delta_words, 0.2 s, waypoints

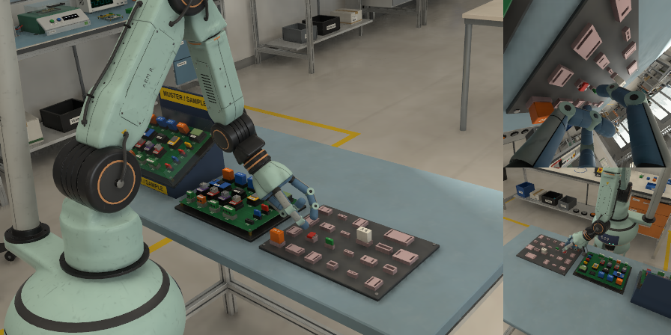R 50 696 1182, 55 75 -37, 66 -66 -36, 36, tips 0 28 103, 21 12 146, -21 12 147. Base. Camera 740, -4 43 90, 100 9 0

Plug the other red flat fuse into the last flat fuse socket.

R left 1 down 18 away 1 tipaway 2 cw 3 tipright 3 close 1t500500500i500499499m500500500 B500500500
